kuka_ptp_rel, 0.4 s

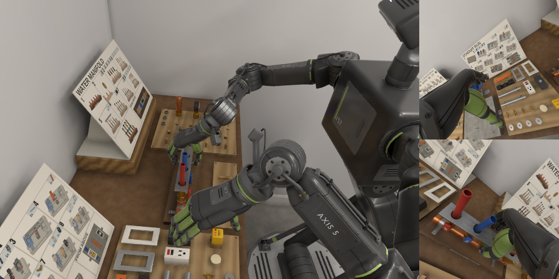R joints 67 27 -75 98 35 -84 73, 550 -79 930, 0 1 -100, 99 -10 0, 54, tips 15 12 124, 21 81 125, 4 81 125, -12 82 122, -28 84 109. L joints 74 59 -50 107 64 -90 39, 519 299 1112, 0 0 -100, -100 0 0, 96, tips 15 12 123, 21 -106 124, 4 -106 125, -13 -107 122, -28 -104 102. Torso joints 451. Base. Camera 584 650 1635, -11 -76 -64, -99 8 8

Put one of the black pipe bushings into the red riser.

R: PTP_REL {A1 3.57, A2 -0.18, A3 2.96, A4 1.44, A5 3.77, A6 -4.46, A7 -1.73}
R: GRIP(54.1)
R: SET_little({little_x 0.9, little_y -0.2, little_z 0.0})
